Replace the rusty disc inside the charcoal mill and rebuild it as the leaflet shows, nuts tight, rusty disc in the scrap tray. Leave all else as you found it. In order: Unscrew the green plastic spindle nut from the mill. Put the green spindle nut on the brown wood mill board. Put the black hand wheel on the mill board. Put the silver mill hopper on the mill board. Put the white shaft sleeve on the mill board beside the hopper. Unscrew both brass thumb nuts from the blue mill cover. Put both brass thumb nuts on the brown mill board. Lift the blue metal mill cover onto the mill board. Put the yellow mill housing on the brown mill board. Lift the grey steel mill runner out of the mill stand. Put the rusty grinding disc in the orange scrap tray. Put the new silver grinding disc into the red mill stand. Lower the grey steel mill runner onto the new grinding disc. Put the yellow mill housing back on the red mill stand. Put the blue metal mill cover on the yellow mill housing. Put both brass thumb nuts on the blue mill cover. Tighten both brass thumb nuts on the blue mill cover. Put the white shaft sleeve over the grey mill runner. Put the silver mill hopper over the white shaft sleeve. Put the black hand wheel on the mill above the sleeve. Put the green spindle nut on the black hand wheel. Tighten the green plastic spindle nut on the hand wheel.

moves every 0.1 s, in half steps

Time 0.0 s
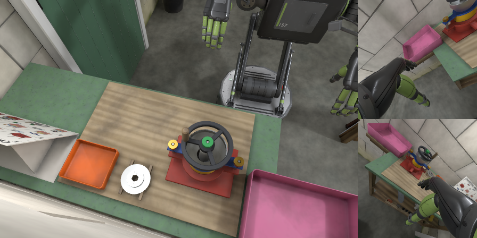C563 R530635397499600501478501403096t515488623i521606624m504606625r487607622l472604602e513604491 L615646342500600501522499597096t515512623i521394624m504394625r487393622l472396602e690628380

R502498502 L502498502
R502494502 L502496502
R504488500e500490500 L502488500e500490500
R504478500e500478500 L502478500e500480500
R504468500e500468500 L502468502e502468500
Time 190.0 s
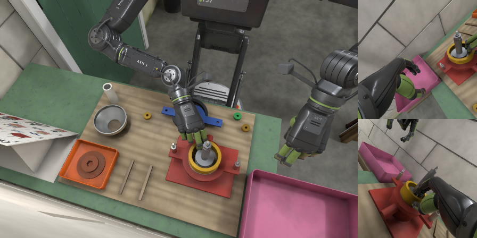C563 R513669314517586452528449419008t515534624i524556625m506557625r489543556l478542551e433640400 L566638298500600500544500590047t515484625i524423625m507422626r490459566l479461559e643588358

R500476502t500498500i500502500m500502500
R498454504t500496500i500504500m500504500
R496432508t500491499i501512499m500513499r500499502l500499501
R493424512t500490500i500512500r500500504l501498505e483452481 L498498506
R485436521504504500500t500495500r500499505l500499504e478456491 L487502517500498500500
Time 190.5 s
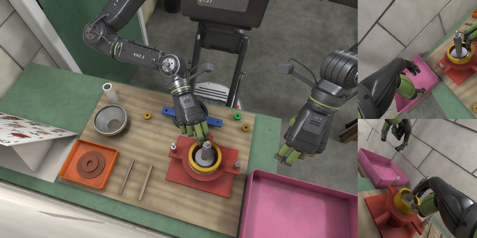C563 R513656315517586451528448419028t515525624i524567625m506568625r490542558l478540552e431634397 L566638298500600500544500590046t515484625i524423625m506423626r490459566l479461559e643588358

R474458535510510498500m500502500r500499503l501498504 L475508533500496502500
R459478558518516495500r501497504l501499504 L460518552502494504500
R446492578524522493500l501499504 L447526568502494506500
R438498587524526493500r500499503l500501503 L438530579504492508500e477502479
R436500587526526493500r500500502l500500501 L436532585504492510500e469502475
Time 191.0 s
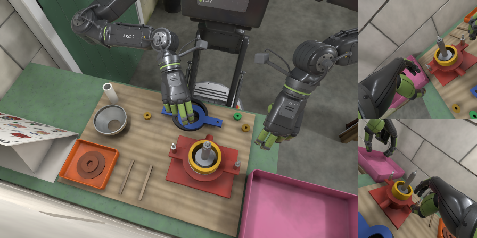C563 R501651331514592463511462408031t515524624i524570625m506570625r490540564l479539559e422629404 L554644312495600502538500592046t515484625i524423625m506423626r490459566l479461559e640589355

R440504583526526493500l500500501 L434532585504492508500e459506466
R447508576526526495500r500500502 L436536585504490508500e446516460
R453518564528526495500 L438544581504488510500e442524457
R462532552526526493500 L445556574505488512500e436534461
R468558543524524493500 L455572560
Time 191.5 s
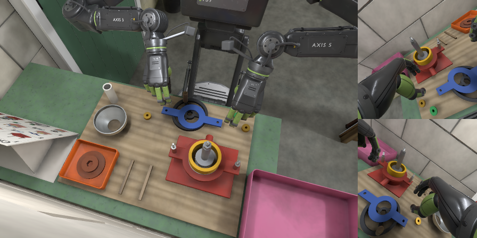C563 R487655350514598483487484402031t515524624i524570625m506570625r490540566l478539560e415625415 L537656334486599504529500596046t515484625i524423625m506423626r490459566l479461559e626594345

R472580537522522495500 L466582549502498504500
R483586523518518497500e503526522 L479580531
R494580510514514497500e510526508 L489572516
R502562502508508498500e510522502 L498554506
R502542500 L500536504
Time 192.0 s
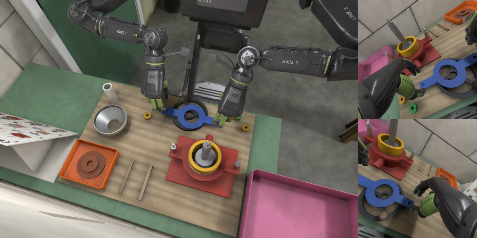C563 R483676355516599495472500404031t515524624i524570625m506570625r490540566l478539560e416632420 L531676341485599505529500596046t515484625i524423625m506423626r490459566l479461559e617608341

R502520500 L502516502
L502506502
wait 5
R502498502
hold
hold
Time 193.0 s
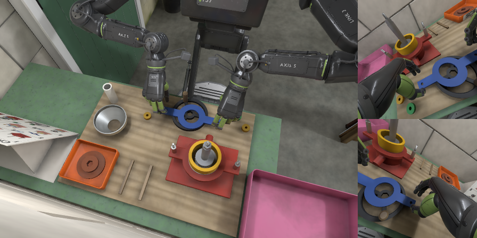C563 R483678355515599495472500404031t515524624i524570625m506570625r490540566l478539560e416633421 L532678341485599505529500596046t515484625i524423625m506423626r490459566l479461559e616610341

R504512502t500495500i500505500m500505500 L504510502500496500500t500497499i500501500m500502499
R504528502500498500500 L506524500500494500500t500489499i499505500m500506499r500500498l500500499
R504538502 L506536500t500496499i500502500m500502499r500501500l500500501e496518502
R502540502i500501500 L504538500t501488498i500506499m500506499r500500498l500500498e494518502
R502534502 L502532502t500504500i500499500m500499500r500500501l500500501e494518502
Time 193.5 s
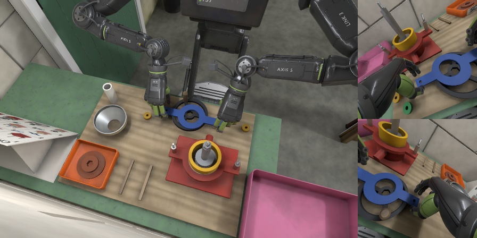C563 R484686355515599496473500404041t515519624i524575625m506575625r490540566l478539560e417636422 L532685341485599504526500597034t516476623i524426625m506427624r490460565l479461559e616613342

R502522502 L500522502m500498501
R500510502 L500508502t499508502
hold
Lt500501500
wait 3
Rt500505500i500496500m500495500 Lt500496500i500504500m500505500
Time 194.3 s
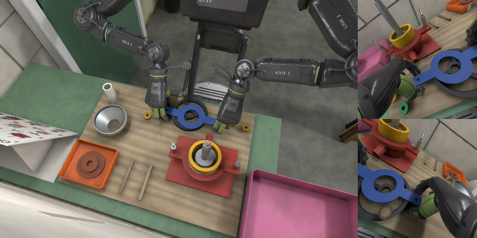C563 R484690355515599496473500404041t515519624i524575625m506575625r490540566l478539560e418638423 L532689341485599504526500597041t515481624i523425625m506425625r490459566l479461560e615615342

hold
Ri500496500m500495500 Lt500496500i500504500m500505500
Rt500503500i500496500m500495500 Lt500497500i500504500m500505500
Rt500503500i500496500m500495500 Lt500497500i500504500m500505500
Ri500496500m500495500 Lt500497500i500504500m500505500
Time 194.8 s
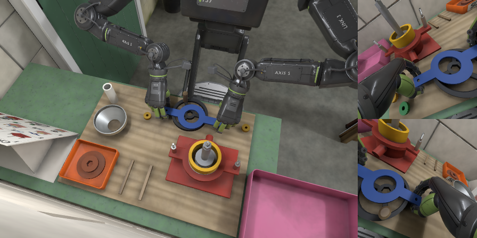C563 R484689355515599495473500404029t515524624i524568625m506568625r490540566l478539560e418638423 L532689341485599504526500597029t515476624i523431625m506432626r490459566l479461560e615615342

Rt500498500i500496500m500501500 Lt500497500i500504500m500499499
Ri500496500 Lt500501500i500504500m500499499
Rt501503500i500499500m500497499 Lt500497500i500501500m500503499
Rt501511498i499498499m500494498r500501498l501501498 Lt500491498i500503499m500507499r500500498l500500498
Rt502517496i499496498m500491497r500500497 Lt501484496i499505498m500509498r500500497l501500497
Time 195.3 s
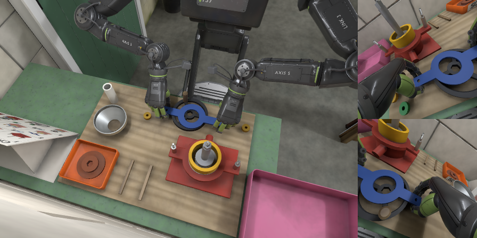C563 R484689355515599495473500404027t515524624i524566625m506566625r490540566l479539559e418638423 L532688341485599504526500597027t515476624i523434625m506434625r490459566l479461560e615615342

Rt501517496i499494498r500500497l501500497 Lt501484496i499506498
Rm500492497r500500497l500500497 Lt501484496i499507498m500509497r500500497l501499497
Rr500500497 Lr500500497
Rr500500497l500500498 Ll500500498
Rt501515496r500500497l501501498 Lr500500497l500500498
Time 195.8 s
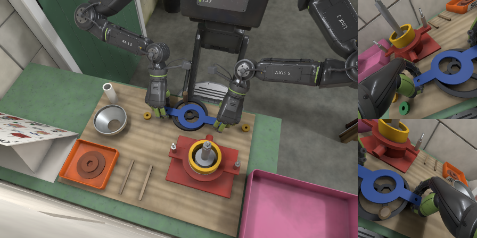C563 R484690356515599496473500404025t515526624i524566625m507566625r490540561l479540555e418638423 L532689341485599504526500597025t515475624i523434625m506435625r490460561l479460555e615615342

hold
R502494500r500501497l500501498 Lr500500497l500499498
R502484500 L500486502
R502468502 L500468502
R502444504r499501498l500501498 L502444502r499499498l500499498
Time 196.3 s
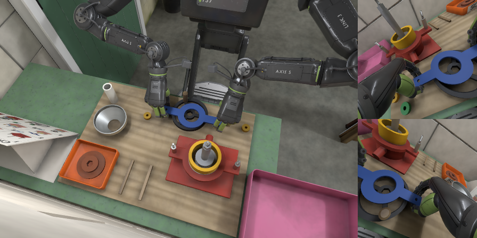C563 R484686355515599495473500404025t515526624i524566625m507566625r490541558l479541553e417637423 L532686341485599504526500597025t515475624i523434625m506435625r491460558l479460553e616614342

R502424504 L502424502e508454496
R502406502 L502406502e508440496
R502394502r500502499 L502396500t502484496r500498499e510434498
R502392500 L502392498
R502392496 L504392494
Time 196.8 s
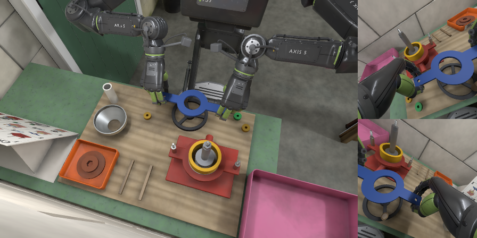C563 R484662355516599495472500404025t515526624i524566625m507566625r490543556l478542551e415627416 L532661340484599504526500597025t515475624i523434625m506435625r490458556l478459551e619599341

R505394484e504448448 L505394482e518432509
R507398470 L507400468500500498500e523438515
R512408450 L512410448e527448521
R515420435 L515422433
R518438419 L518440417
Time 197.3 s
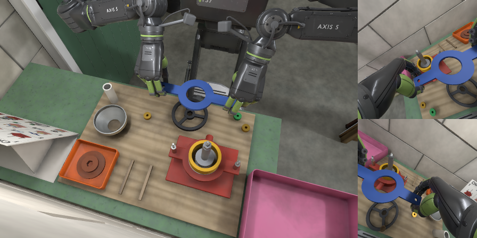C563 R486637345515599496472500404025t515526624i524566625m507566625r490543556l478542551e420615401 L535636330485599505526500596025t515475624i523435625m507435625r490457556l478459551e625584346

R520454409 L518456407
R520472403 L520474401
R520484401 L518486401
R518492409 L518494409498500500500e500504498
R515500423 L515498423
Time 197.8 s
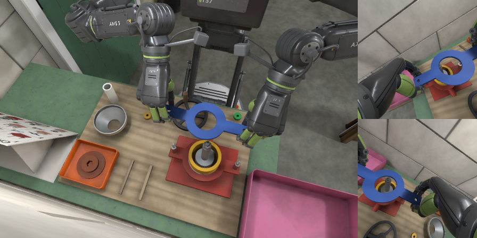C563 R491630319515599497473501404025t515526624i524566625m507566625r490543556l478542551e432611386 L540630303485599505527499596025t515475624i523435625m507434625r490457556l478459551e628585347

R510514446 L510512448
R505532468 L505530470
R501558486 L501554488
R498574498498502500500e495534512 L498572500
R498572504 L498570504500500502500
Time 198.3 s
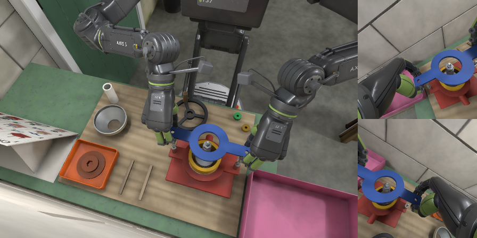C563 R493642310515599496472500404025t515526624i524566625m507566625r490543556l478542551e436616384 L542641295485599504527500596025t515475624i523435625m507434625r490457556l478459551e627591346

R500558504 L498556504
R500542502 L498540504
R500530502 L498530504e492506496
R500524502 L498522504e492506496
R500520504 L498518504e498510498
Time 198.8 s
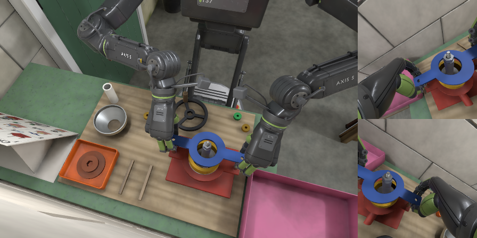C563 R493654310515599496472500404025t515526624i524566625m507566625r490543556l478542551e435622386 L542653295484599504527500596025t515475624i523435625m506434625r490457556l478459551e627595345

R500510504
R500502502 L500502502
hold
Lt503484496i500505499m499510496
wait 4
R498496504
hold
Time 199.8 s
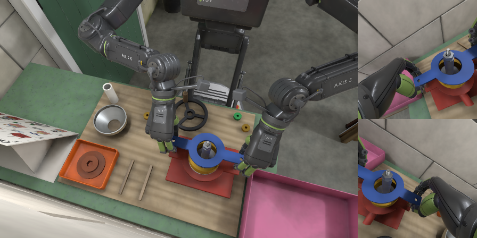C563 R493655310515599495472500404025t515526624i524566625m507566625r490543556l478542551e435622387 L542655295484599504527500596025t516475624i524434625m506435625r490457556l478459551e627596345

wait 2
R498500502 L498500504
R498506502 L498502502
R498508502 L498504502
R498508502 L498504502
R498508502498498500500 L498504502498500500500
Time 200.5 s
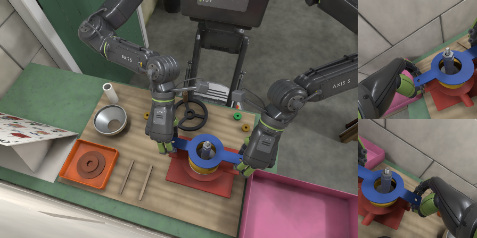C563 R493657310515599495472500404025t515526624i524566625m507566625r490543556l478542551e435623387 L541656295484599504527500596025t516475624i524434625m506435625r490457556l478459551e626597345

R498510502 L498504502
R498510502 L498504504
R500508502 L500506502
R500506502 L500506502
R500506502 L500506502500498500500
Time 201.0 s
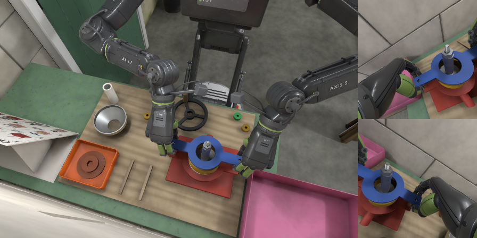C563 R492660310515599495473499404025t515526624i524566625m507566625r490543556l478542551e435625388 L541658295484599504527501596025t516475624i524434625m506435625r490457556l478459551e626598345

R500506502 L500506502
R500508504 L500508502
R500508504 L500508504
R500510504 L498508504
R500510502 L498508502
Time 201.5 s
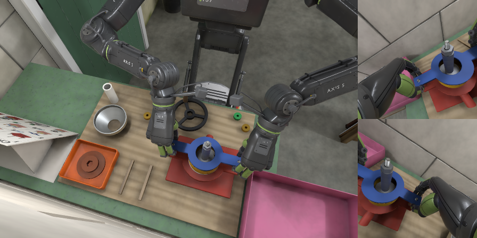C563 R492663310515599495473499404025t515526624i524566625m507566625r490543556l478542551e435626388 L541661295484599504526501596025t516475624i524434625m506435625r490457556l478459551e626599345

R500508502 L500508502
R500506502 L500508502
R500506502 L500506502
R500506502 L498504504
R500504502 L498504504
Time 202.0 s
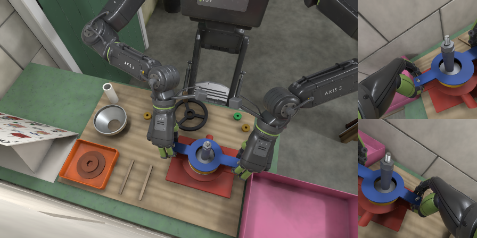C563 R492666310515599495473499404025t515526624i524566625m507566625r490543556l478542551e436627389 L541664294484599504526501596025t516475624i524434625m506435625r490457556l478459551e626601344

R500502504
L500500502
L500498502
hold
Rt501514497i500494499 Lt502485496m500509496
Rt500507499i500497500m499496499 Lt501493498i499502499m500504498
R500498502t500499500i500501500m500501500 Lt500501500i500499500m500499500
R500486502t500498500i500502500m500502500 L500484502t500502500i500497500m500498500
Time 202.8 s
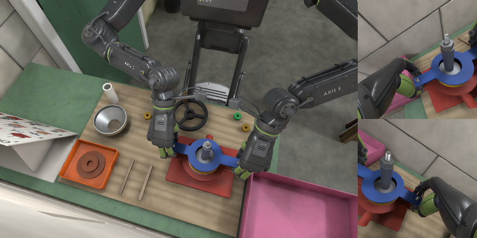C563 R492666310515599495473499404027t515525624i524567625m506567625r490543556l478542551e436628389 L541664294484599504526501596027t515476624i524434625m506434625r490457556l478459551e625601344

R500466502t500496500i500504500m501504500 L500464502t500504500i500496500m500496500
R498448504t500492500i500508500m500509500r500498502l500499502e498490494 L502452506t500508500i500491500m500490500r500501502l500501501e504474502
R496440508t500494500m500508500r500499504l500499503e494470490 L503450514t500506500r500501504l500501503
R489452520500496502500r500497505l501497504 L511460529498506498500t500503500m500494500r500503505l501503504
R479470533500488504500r500499506l501498505 L518476547498516496500r500501506l501501506
